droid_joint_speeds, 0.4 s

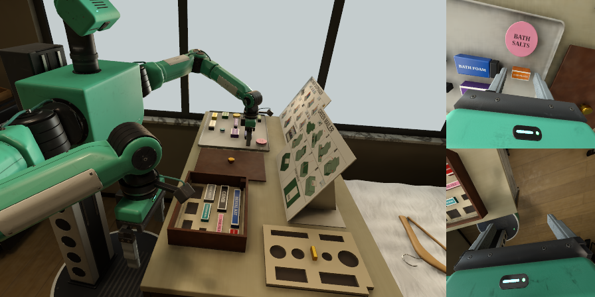R joints 101 82 -84 129 -79 101 -132, 404 -389 1034, 1 0 -100, 0 -100 0, 110. L joints 102 70 -118 103 -90 73 38, 536 447 852, 0 0 -100, 10 -99 0, 56. Torso joints 587. Base. Camera 608 -749 1469, -14 86 -49, 98 19 4

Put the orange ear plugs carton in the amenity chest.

[0.00, 0.00, 0.00, 0.00, 0.00, 0.00, 0.00, 0.00, -0.01, -0.01, 0.00, -0.01, 0.00, -0.01, 0.02, 0.71, 0.000, 0.000, 0.000, 0.000]
